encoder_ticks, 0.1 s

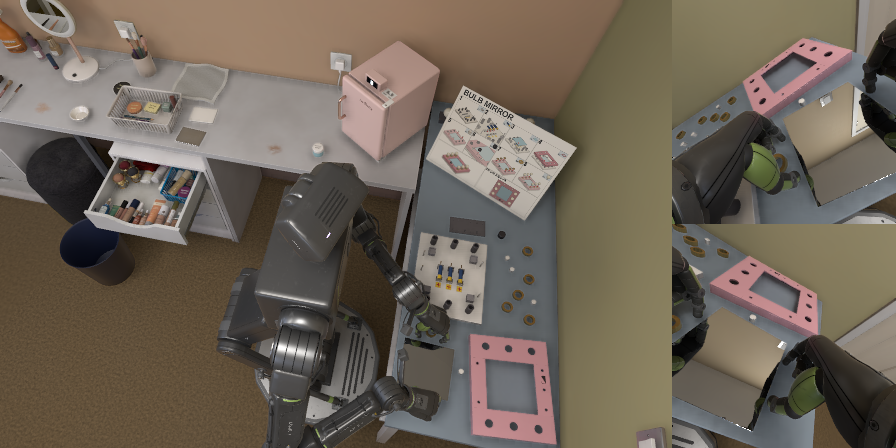R joints -6 39 -27 127 11 -68 51, 362 -183 33, 0 18 -98, 100 -6 -1, 35, tips 15 12 124, 15 81 125, 6 43 74, -10 40 66, -22 39 60. L joints 9 13 -49 115 -7 -79 53, 373 -7 31, 0 -18 -98, -100 6 -1, 34, tips 15 -13 124, 15 -81 125, 7 -44 74, -9 -40 66, -21 -39 60. Torso joints 443. Base. Camera 170 -456 1441, -9 48 -87, 98 19 0
1982,2493,1746,3497,2175,1274,2627,35,15,12,124,15,81,125,6,43,74,-10,40,66,-22,39,60,2151,2193,1487,3358,1970,1144,2647,34,15,-13,124,15,-81,125,7,-44,74,-9,-40,66,-21,-39,60,443,0,0,2048

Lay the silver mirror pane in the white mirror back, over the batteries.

1979,2484,1739,3486,2162,1284,2627,35,15,13,124,14,81,125,7,43,75,-10,40,67,-22,39,60,2145,2193,1485,3344,1964,1165,2652,34,15,-13,124,15,-81,125,6,-44,74,-10,-41,66,-21,-39,59,443,0,0,2048
